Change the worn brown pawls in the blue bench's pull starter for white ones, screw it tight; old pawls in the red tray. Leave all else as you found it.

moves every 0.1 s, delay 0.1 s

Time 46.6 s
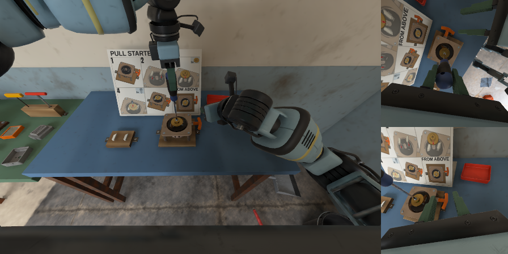C549 R512581340471562573593500537039e592584279 L480557339500600500520500402033e421509291 E500550

L500494499500514500500
L500495499500528500500e501499500
L500498499500542500500e500502501
L500499499500551500500
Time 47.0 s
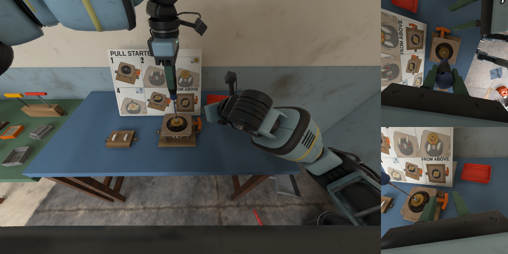C549 R513581340471562573593500537039e592584279 L480555339500600500491500400033e421509290 E500550

L500500498500556500500
L499500498500557500500e497507502
L499500499500557500500
L498500499500557500500
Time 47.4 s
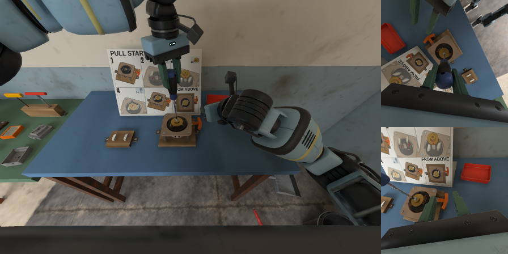C549 R513581340471562573593500537039e592584279 L480555338500600500420500440033e420512292 E500550

L498500500500557500500e498505501
L498499500501557500500
L499500500501557500500
L499500501500557500500e500507502
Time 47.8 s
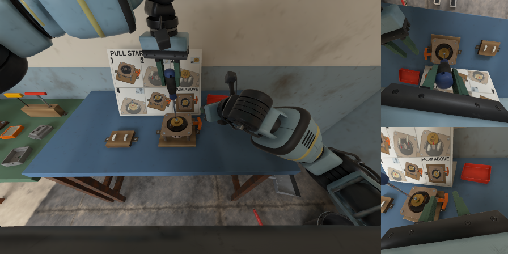C549 R512581340471562573593500537039e592584279 L479554338500600500402500520033e419515292 E500550

L499500501500557501500
L499500501501558500500e500502501
L500500501501557500500
L499499502501557500500
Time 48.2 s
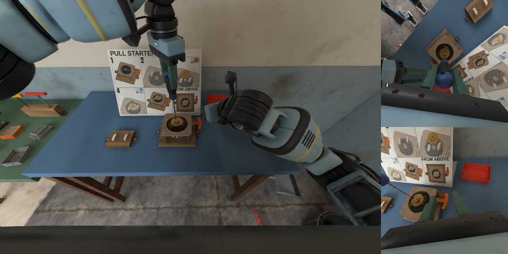C549 R512581340471562573593500537039e592584279 L479555338500600500450500587033e419517293 E500550

L500500501500557500500
L500500501500557500500e501503501
L501500502501557500500
L501499502501557500500
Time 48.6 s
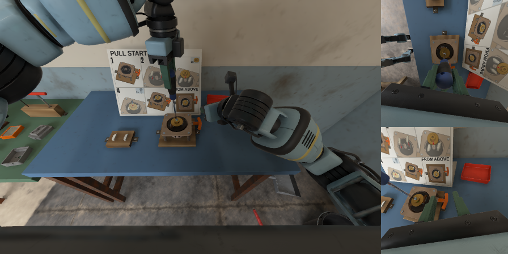C549 R512581340471562573593500537039e592584279 L479555339500600500532500595033e420520294 E500550

L501500501500557500500e502504501
L501500501500558500500
L501500500501557500500
L502500500501552500500e502501501
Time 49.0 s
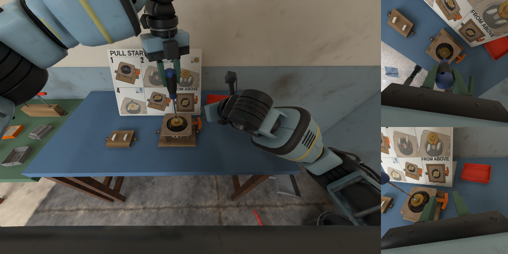C549 R513580340471562573593500537039e592584279 L479554339500600500593500538033e421521295 E500550

L501503500500535500500
L500505500500515500500
L500505500500490500500
L499502500500469500500
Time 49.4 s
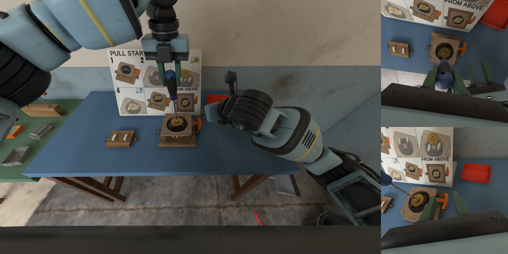C549 R512580340471562573593500537039e592584279 L479556339500600500600500498033e421522295 E500550

L499501500500454500500e498498499
L498500499499447500500
L498500499499444500500e497495498
L498500499499443501500
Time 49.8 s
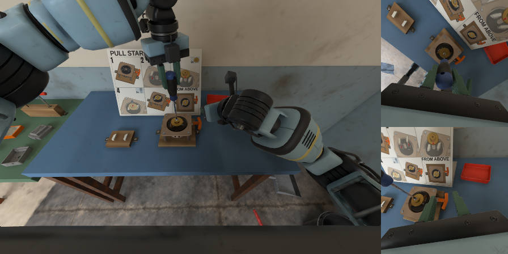C549 R512580340471562573593500537039e592584279 L479556339501600500578499563033e420522295 E500550

L499500498499443501500
L499500498499443501500e499494498
L499500498499443501500
L499500498499443501500
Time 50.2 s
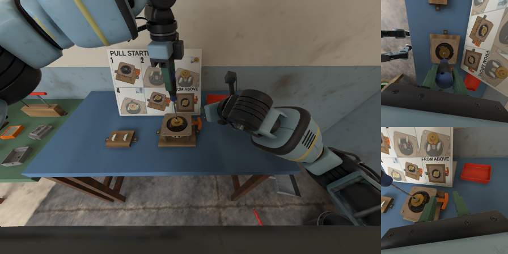C549 R512581340471562573593500537039e592584279 L479556339501600500504500600033e419520294 E500550

L500500498499443502500e501495498
L500500498498443501500
L500500498498443501500e502493498
L500500498498443501500
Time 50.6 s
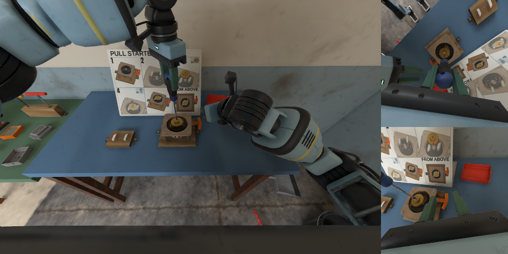C549 R512581340471562573593500537039e592584279 L479556338501600501428500569033e418519293 E500550

L501500498498443501500
L501500498498443501500e503493498
L501500499498443501500
L501500499498443501500
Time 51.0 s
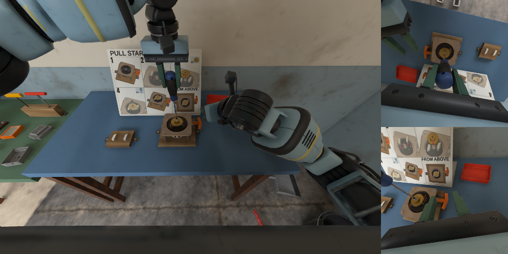C549 R513580340471562573593500537039e592584279 L480556338501600501400501491033e419516293 E500550

L501500499498443501500e505492498
L501500500498443501500
L501500500498443501500
L500500500498444500500e503492497
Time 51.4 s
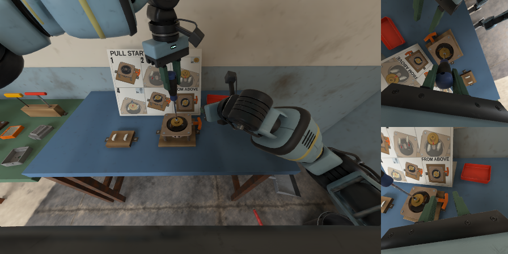C549 R512581340471562573593500537039e592584279 L480556339500600501441501419033e420513292 E500550

L500500500499449500500
L500500500499456500500
L500500500499469501500
L500500500499481500500
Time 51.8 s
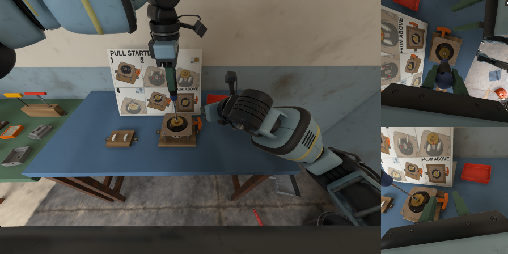C549 R512580340471562573593500537039e592584279 L480556339500600501508501400033e421510291 E500550

L500500499499491500500
hold
hold
hold
L500498500
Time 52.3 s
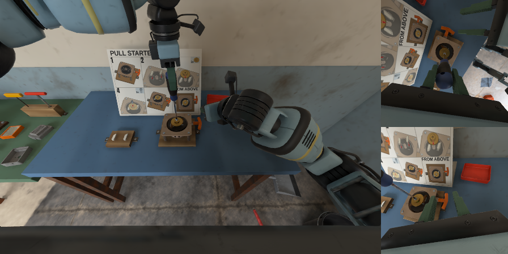C549 R512580340471562573593500537039e592584279 L480556339500600501520501402033e421510291 E500550

L500496499499502500500
L500495499499513500500
L500495499500527500500e500500500
L500498499500541500500e499501500
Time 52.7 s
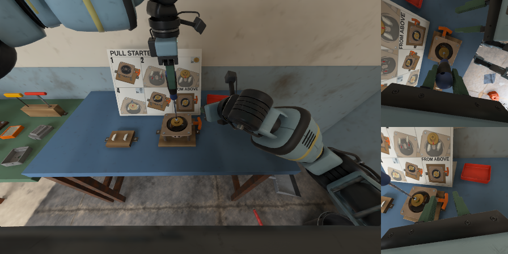C549 R512580340471562573593500537039e592584279 L480555339500600500506500400033e421510291 E500550

L500499499500551500500
L499500499500556500500
L499500499500558500500e497506501
L499500499500557500500
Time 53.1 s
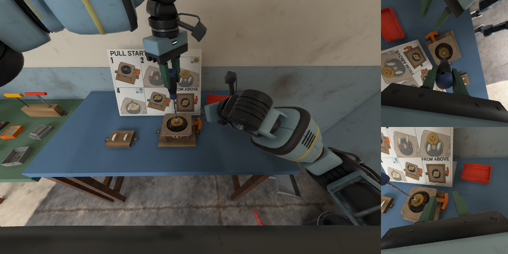C549 R512581340471562573593500537039e592584279 L480554338500600500435500424033e421512292 E500550

L499499499501556500500
L498500499501556500500e497506502
L498500500500557500500
L498500500500558500500e499505502
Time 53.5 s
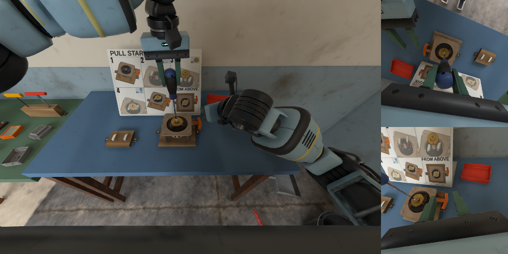C549 R513580340471562573593500537039e592584279 L479554338500600500400500498033e420514292 E500550

L499500500500557500500
L499499501500557500500
L499500501500558500500e500504501
L499500502501558500500
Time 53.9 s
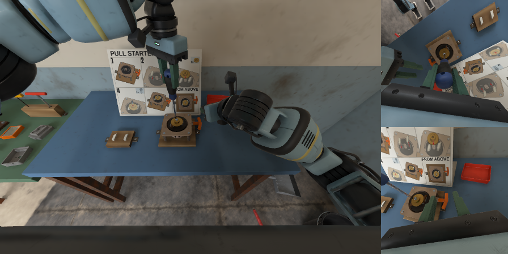C549 R512581340471562573593500537039e592584279 L479554338500600500433500574033e420518293 E500550

L499500501501557500500
L500500501500557500500e501504501
L501500502500557500500
L501499502501557500500
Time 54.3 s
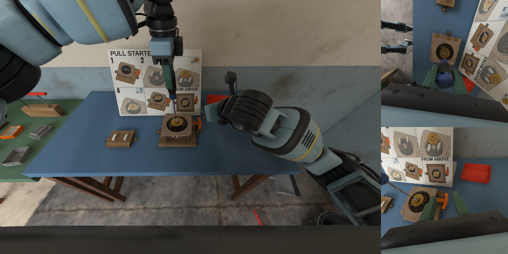C549 R513581340471562573593500537039e592584279 L479554339500600500511500599033e420519294 E500550

L501500501501557500500e501504501
L501500501501557500500
L501500501500557500500e501502500
L501499501500556500500
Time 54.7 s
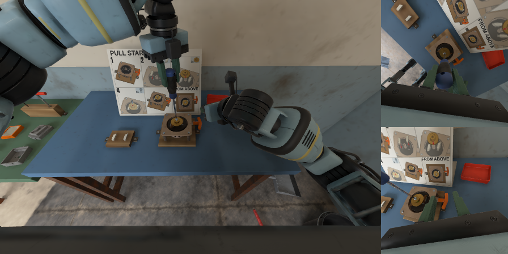C549 R513580340471562573593500537039e592584279 L479554339500600500582500557033e421521294 E500550

L502500500501552500500
L502503500501535500500
L500505500500515500500
L499505500499491500500e498498499
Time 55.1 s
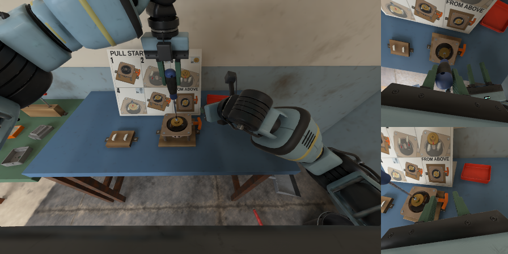C549 R512581340471562573593500537039e592584279 L480555340500600501600500498033e421523295 E500550

L499503500500470500500
L499501499500455500500
L498500499500447500500
L498500499499443500500e498497499
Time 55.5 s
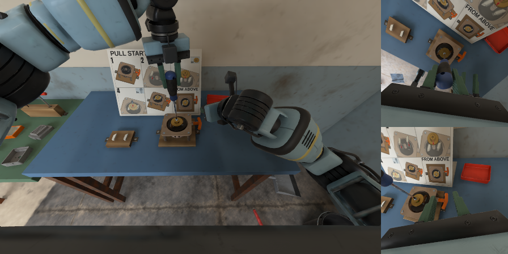C549 R512581340471562573593500537039e592584279 L479556339500600501589499545033e420522295 E500550

L498500499499443501500
L499500499499443501500e500493498
L499500499499443501500
L499500498499443501500
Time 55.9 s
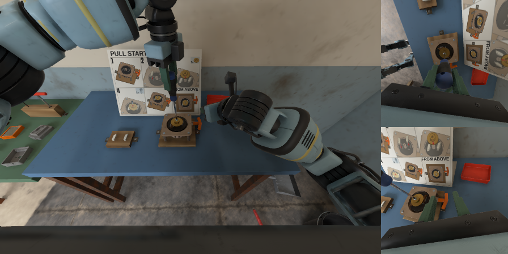C549 R513581340471562573593500537039e592584279 L479556339501600500525499597033e419521294 E500550

L499500498499443501500
L499500498499442501500e500493498
L500500498499443501500
L500500498499444502500
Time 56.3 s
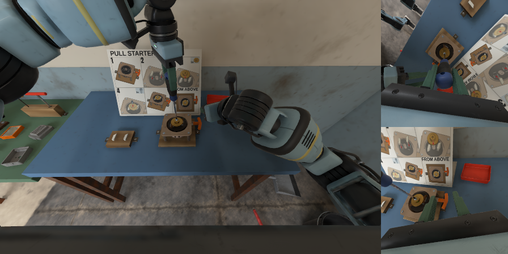C549 R512581340471562573593500537039e592584279 L479556338501600501444500583033e418519294 E500550

L500500498498444502500e503494498
L500500499498442501500
L500500499498443501500e503493498
L501500499498443501500
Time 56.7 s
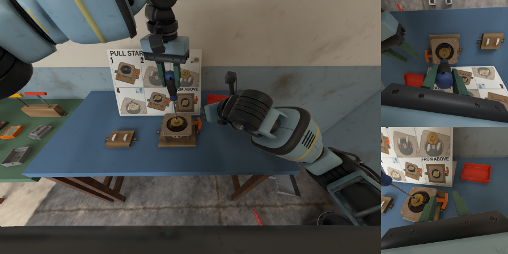C549 R513581340471562573593500537039e592584279 L479556338501600501401501513033e419517293 E500550

L501500499498442501500
L501500499498443501500e505492498
L501500499498444501500
L501500499498443501500
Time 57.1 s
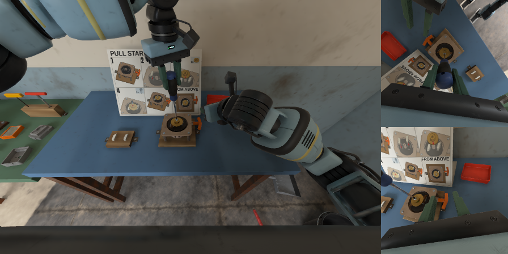C549 R513581340471562573593500537039e592584279 L480556338501600501425501434033e419514292 E500550

L501500500498443501500e503494497
L500500500498448500500
L500500500499456500500
L500500500499469500500e502494498
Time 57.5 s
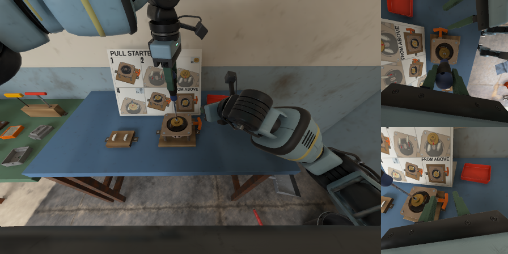C549 R512581340471562573593500537039e592584279 L480556339500600500495500400033e421512291 E500550

L500500500499481500500
L500500500499491500500
hold
hold
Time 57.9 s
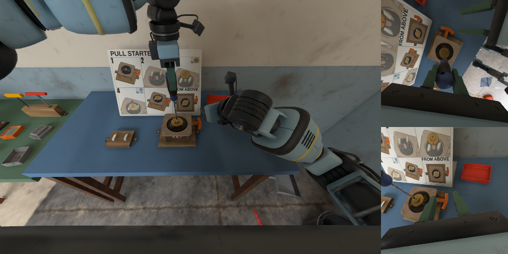C549 R512581340471562573593500537039e592584279 L480556339500600500520500402033e421510291 E500550

hold
L500498499
L500496499500502501500
L500495499500512501500
L500496499499524500500
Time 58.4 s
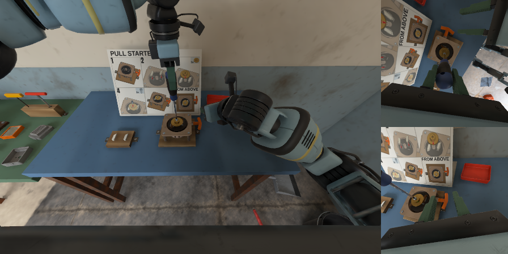C549 R513581340471562573593500537039e592584279 L480556339500600500518500402033e421510291 E500550

L500497499500539500500
L500499499500549500500e498505501
L500499499500554500500
L499500499500554500500
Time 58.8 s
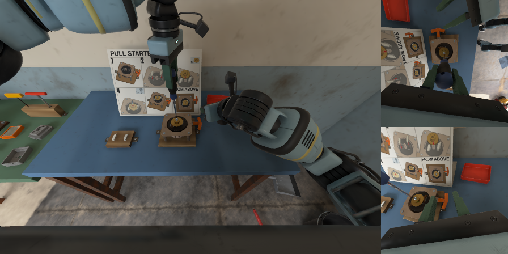C549 R513581340471562573593500537039e592584279 L480554338500600500466500406033e421512291 E500550

L499500499500555500500e497506501
L498500499500554500500
L499499499500549500500
L499500499500541500500e499503501
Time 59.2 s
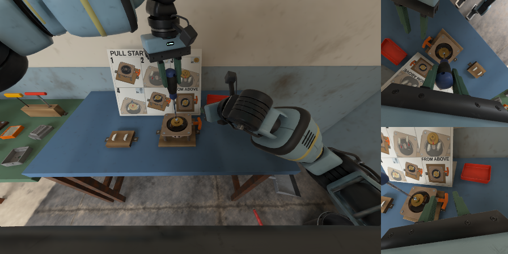C549 R513581340471562573593500537039e592584279 L480554338500600500408500460033e420514292 E500550

L499500500500529500500
L499499500500518500500
L500499500500508500500
L500500500500502500500
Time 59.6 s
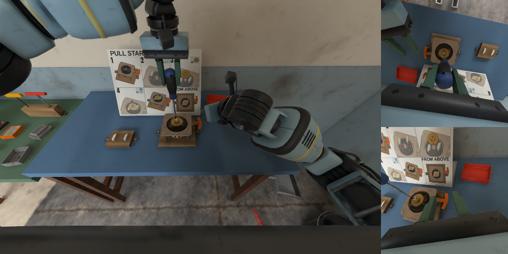C549 R512580340471562573593500537039e592584279 L479554338500600500400500505033e420515293 E500550

hold
hold
L501500501
L501501502
L501503502
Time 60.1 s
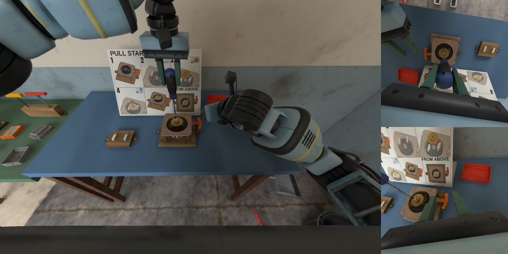C549 R512580340471562573593500537039e592584279 L479554338500600500400500507033e420516293 E500550

L501505501500497500500
L501504500500484500500
L501502500500468500500
L500501501500456500500e500494498
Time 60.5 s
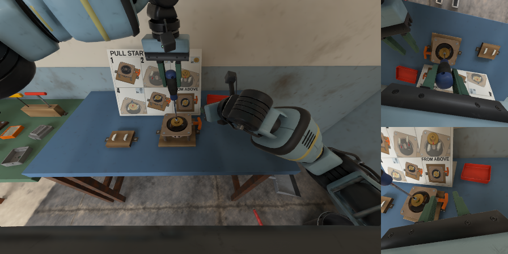C549 R512581340471562573593500537039e592584279 L480556339500600500400500497033e420516293 E500550

L501500501500451500500
L501500501500448500500
L500500501500448500500e501494498
L500500501500447500500
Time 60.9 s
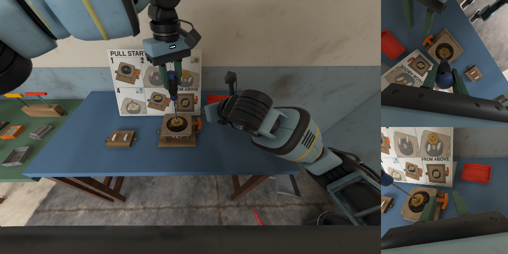C549 R512581340471562573593500537039e592584279 L480556339500600500426500433033e421515293 E500550

L500500501500448500500e501492497
L500500501500454500500
L500500501500462500500
L500500500500474500500
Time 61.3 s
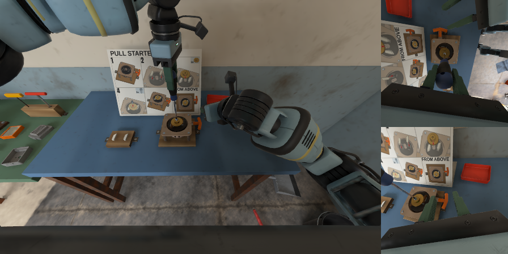C549 R512581340471562573593500537039e592584279 L480556339500600500492500400033e421512292 E500550

L500500500500484500500
L500500500500492500500
hold
hold
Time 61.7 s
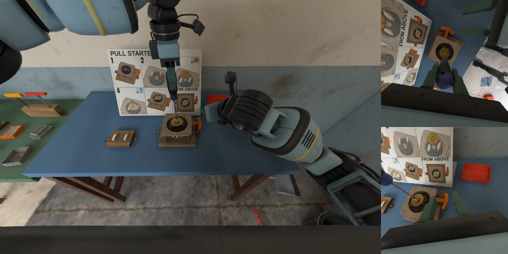C549 R512581340471562573593500537039e592584279 L480556339500600500520500402033e421511291 E500550

L500498500
L500494500
L500486500
L497478499e502488495
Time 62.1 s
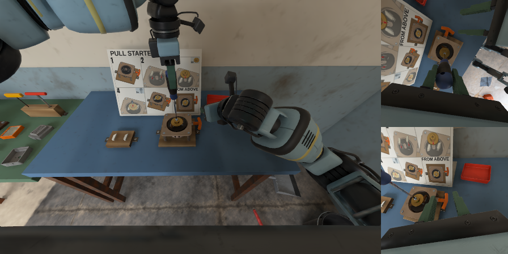C549 R513581340471562573593500537039e592584279 L480554339500600500520500402033e422511291 E500550

L484473494502500500500e486483490
L467471488505500501500
L453479485510500501500
L445490484514500502500
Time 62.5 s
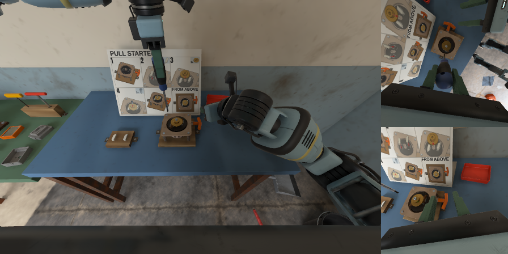C549 R512581340471562573593500537039e592584279 L471543336499600506519506402033e415504287 E500550

L441497485518500503500e434497466
L440499486521500504500e436502461
L441501486521500504500e439516462
L441503487521500504500e441532464
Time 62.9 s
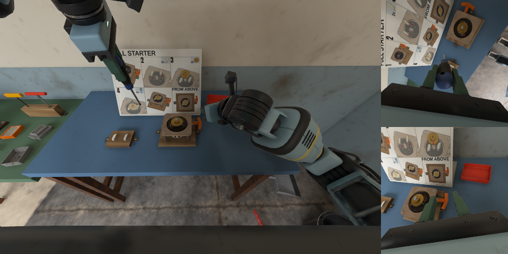C549 R513581340471562573593500537039e592584279 L446542330495594534519535408033e388503273 E500550

L439506489522500504500e445539460
L439507490522500504500
L441509490520500503500
L443512489518500503500
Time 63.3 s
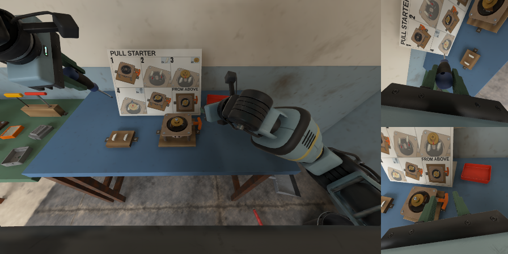C549 R513581340471562573593500537039e592584279 L420545325490577563516564424033e364518255 E500550

L450518491513500503500
L460522493508500502500
L476520496504499501500
L490515498
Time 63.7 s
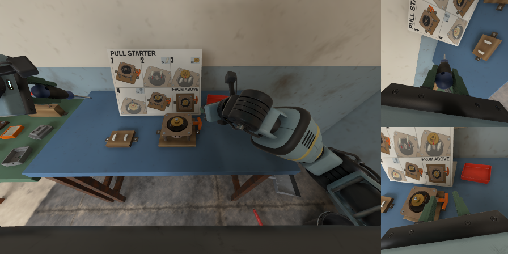C549 R513581340471562573593500537039e593584279 L400553321488565575514576437033e352534232 E500550

L498508499500500500500
hold
hold
hold
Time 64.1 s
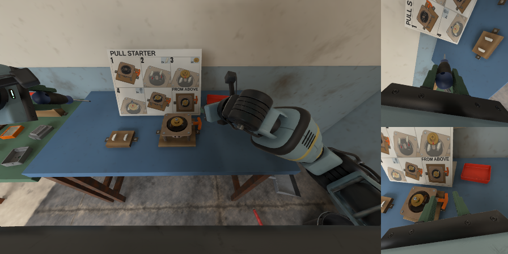C549 R513581340471562573593500537039e592584279 L399556321487565575514576437033e351536228 E500550

B500502500
B500505500
B500510500
B500515501
B499521501
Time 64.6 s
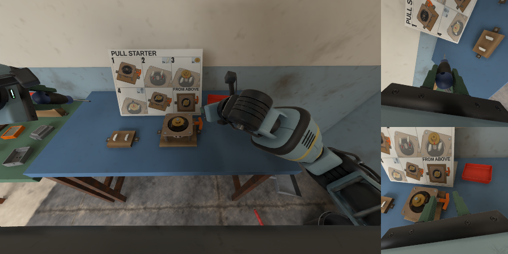C549 R512581340471562573593500537039e592584279 L399556321487565575514576437033e350536228 E500550

B499525501
B499528501
B500531502
B500534502
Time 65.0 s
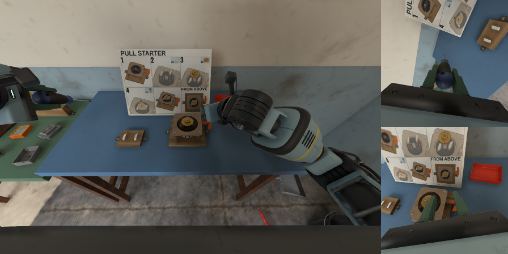C549 R512581340471562573593500537039e592584279 L399556321487565575514576437033e351536228 E500550

B500536501
B499537501
B499537502
B499536502
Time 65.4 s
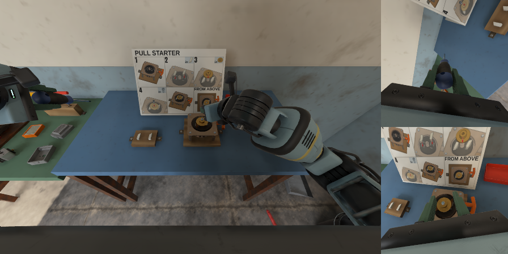C549 R513581340471562573593500537039e592584279 L399556321487565575514576437033e351536228 E500550

B500534501
B500532501
B499530501
B499526501
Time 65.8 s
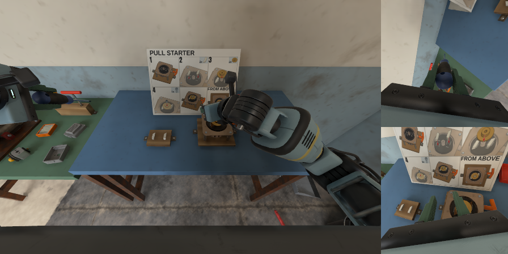C549 R513581340471562573593500537039e592584279 L399556321487565575514576437033e351536228 E500550

B500522501
B500517501
B500512501
B500507501
